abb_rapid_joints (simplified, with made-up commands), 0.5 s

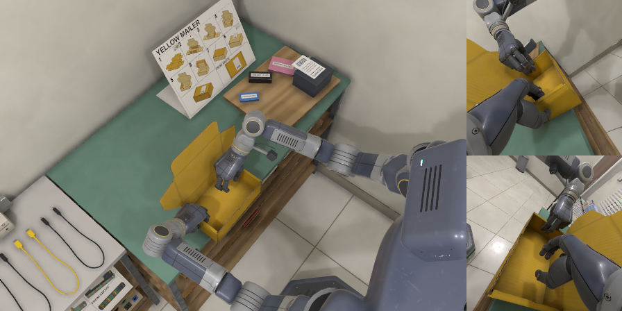R joints 16 48 -41 64 63 -84 -62, 545 -54 874, 1 1 -100, 10 100 1, 32, tips 15 25 124, 24 72 125, 6 72 125, -10 41 64, -21 38 58. L joints 5 38 3 57 48 -95 -91, 543 105 830, 5 -22 -98, -5 98 -22, 5, tips 15 -37 123, 23 -57 125, 6 -58 124, -10 -43 56, -22 -41 51. Torso joints 590. Base. Camera 148 424 2039, 33 -41 -85, -78 -63 0
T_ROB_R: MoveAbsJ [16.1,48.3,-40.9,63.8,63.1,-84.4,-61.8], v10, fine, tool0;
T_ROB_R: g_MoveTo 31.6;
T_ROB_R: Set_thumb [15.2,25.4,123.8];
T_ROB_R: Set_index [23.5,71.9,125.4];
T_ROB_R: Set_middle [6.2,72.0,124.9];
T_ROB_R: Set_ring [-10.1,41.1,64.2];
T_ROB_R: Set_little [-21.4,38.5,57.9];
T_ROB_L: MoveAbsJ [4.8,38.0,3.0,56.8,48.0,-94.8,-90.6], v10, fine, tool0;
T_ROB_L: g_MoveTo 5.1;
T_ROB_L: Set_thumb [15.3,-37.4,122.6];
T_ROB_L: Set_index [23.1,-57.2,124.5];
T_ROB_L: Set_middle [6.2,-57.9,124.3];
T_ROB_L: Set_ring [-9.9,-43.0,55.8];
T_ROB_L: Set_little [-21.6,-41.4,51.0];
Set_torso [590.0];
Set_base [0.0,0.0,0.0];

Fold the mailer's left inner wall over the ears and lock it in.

T_ROB_R: MoveAbsJ [16.3,48.2,-41.0,64.3,63.1,-84.6,-61.5], v10, fine, tool0;
T_ROB_R: g_MoveTo 39.3;
T_ROB_R: Set_thumb [14.8,19.6,124.5];
T_ROB_R: Set_index [23.6,73.9,125.7];
T_ROB_R: Set_middle [6.5,74.3,125.5];
T_ROB_R: Set_ring [-10.0,40.5,65.8];
T_ROB_R: Set_little [-21.3,38.7,59.4];
T_ROB_L: MoveAbsJ [4.7,37.6,3.1,57.8,48.0,-95.2,-90.4], v10, fine, tool0;
T_ROB_L: g_MoveTo 0.3;
T_ROB_L: Set_thumb [16.2,-46.7,119.6];
T_ROB_L: Set_index [22.6,-52.7,122.9];
T_ROB_L: Set_middle [5.7,-52.5,122.0];
T_ROB_L: Set_ring [-10.0,-43.0,56.0];
T_ROB_L: Set_little [-21.1,-41.4,51.5];
Set_base [0.1,0.0,0.0];
